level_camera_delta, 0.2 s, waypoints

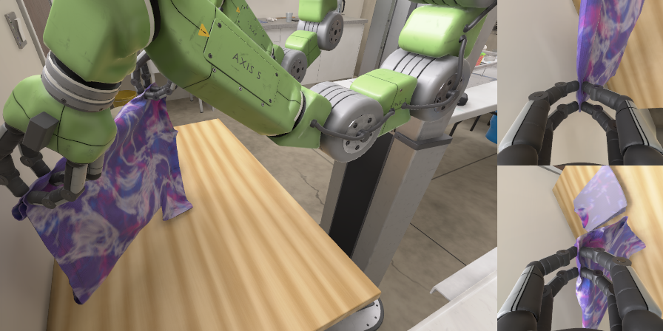R -226 208 606, -61 79 5, 79 61 -7, 0, tips 19 -9 144, 18 7 144, -18 7 144, -18 -9 144. L -253 208 261, -61 79 5, 79 61 -7, 0, tips 18 8 145, 18 -8 145, -18 -8 144, -18 8 144. Base. Camera 518, 1 57 82, 100 -1 0

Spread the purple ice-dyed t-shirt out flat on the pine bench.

R474487494500491507500t500521488i500469480m500468480r500532480 L499488493500491506499t501478487i500533479m500533478r500467479 B500500500
